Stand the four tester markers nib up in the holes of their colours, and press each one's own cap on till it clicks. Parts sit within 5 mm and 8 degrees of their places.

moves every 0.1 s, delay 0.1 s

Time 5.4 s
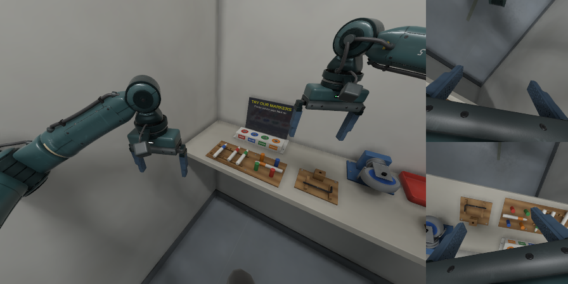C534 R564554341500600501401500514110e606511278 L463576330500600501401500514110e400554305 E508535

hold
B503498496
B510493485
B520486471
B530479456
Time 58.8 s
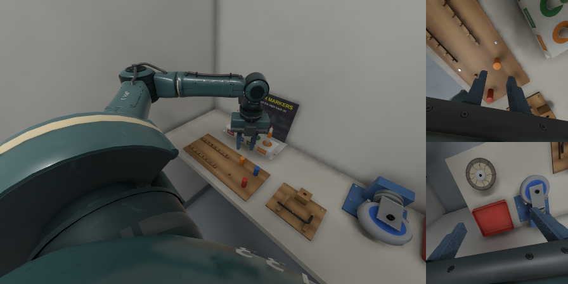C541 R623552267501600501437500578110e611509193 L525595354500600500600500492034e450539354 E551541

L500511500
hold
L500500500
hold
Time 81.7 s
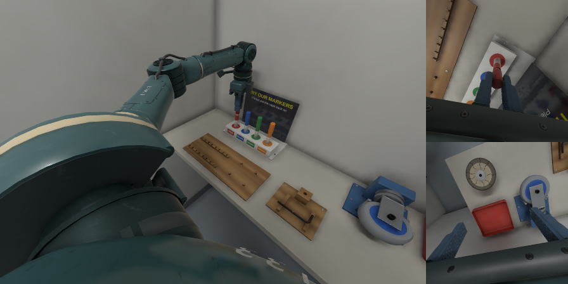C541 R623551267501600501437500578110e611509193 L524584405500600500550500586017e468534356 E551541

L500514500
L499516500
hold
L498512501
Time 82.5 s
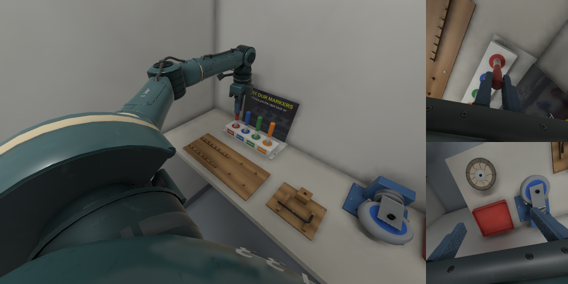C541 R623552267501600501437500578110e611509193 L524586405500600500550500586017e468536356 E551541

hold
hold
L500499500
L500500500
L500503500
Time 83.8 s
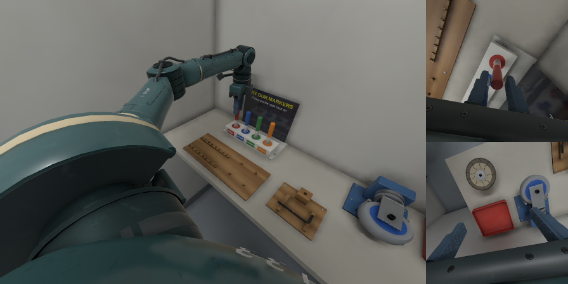C541 R623551267501600501437500578110e611509193 L524586405500600500550500587034e467536356 E551541

hold
hold
L500498500
L499487499e498492499
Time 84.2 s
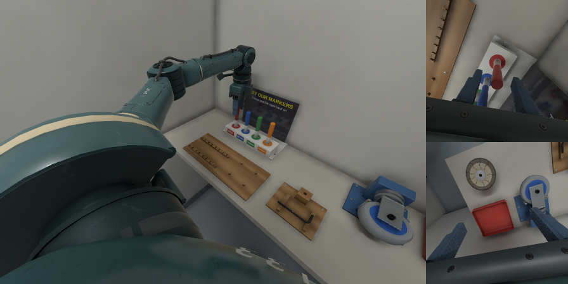C541 R623551267501600501437500578110e611509193 L524586405500600500550500586050e468536356 E551541

L497474497e495487499
L490467490
L483468483
L477473478
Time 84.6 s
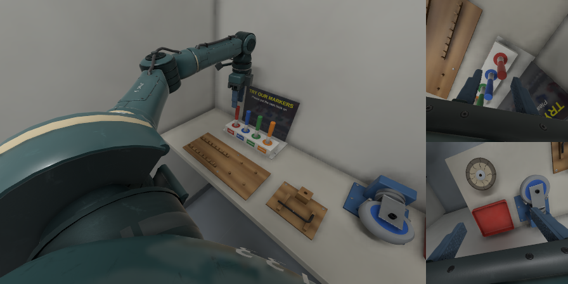C541 R623551267501600501437500578110e610509193 L522576403500600500550500586050e465531356 E551541

L475479476
L477485477
L481489481
L489494489
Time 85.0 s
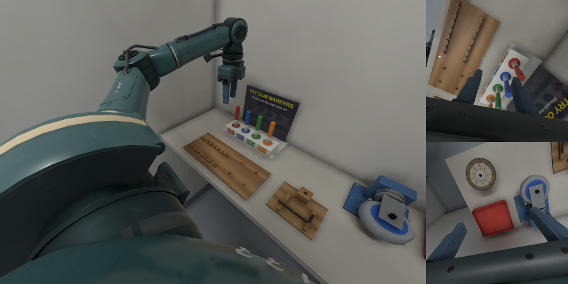C541 R623551267501600501437500578110e611509193 L512566392501600500550499586050e451530354 E551541

hold
hold
hold
hold
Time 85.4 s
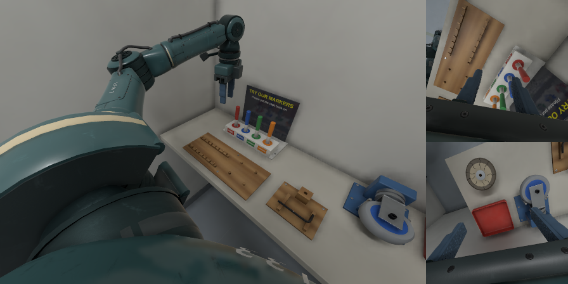C541 R623551267501600501437500578110e610509193 L510565391500600500550500587050e447530353 E551541

hold
hold
hold
hold
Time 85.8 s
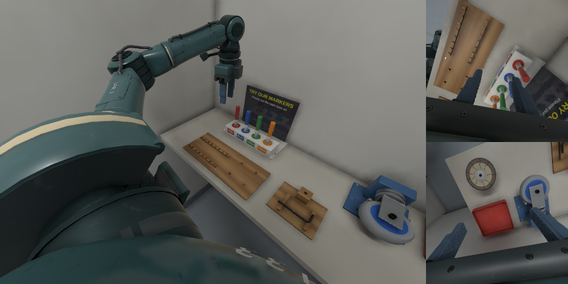C541 R623551267501600501437500578110e611509193 L510565391500600500550500586050e448530353 E551541

hold
hold
hold
hold
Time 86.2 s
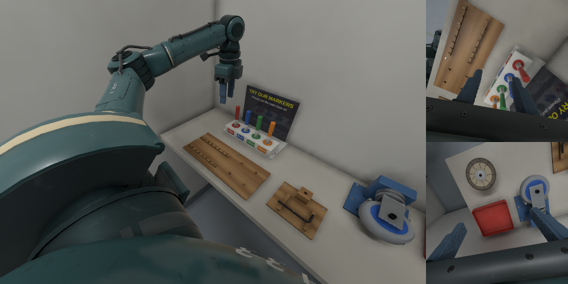C541 R623551267501600501437500578110e611509193 L510565391500600500550500586050e448530353 E551541

done
